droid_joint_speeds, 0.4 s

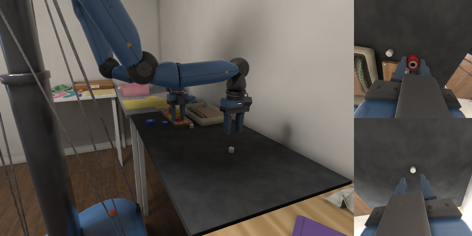R joints 4 21 73 0 -94 -94, 563 -253 863, 0 0 -100, 100 0 0, 38. L joints -27 8 86 0 -94 -63, 447 32 834, 0 0 -100, -100 0 0, 35. Torso joints 762. Base. Camera 135 -847 1151, 31 89 -32, 94 -33 -1

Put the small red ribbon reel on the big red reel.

[0.00, 0.00, 0.00, 0.00, 0.00, 0.00, 0.59, 0.23, -0.05, 0.32, 0.00, -0.27, -0.23, 0.69, 0.000, 0.000, 0.000, 0.000]
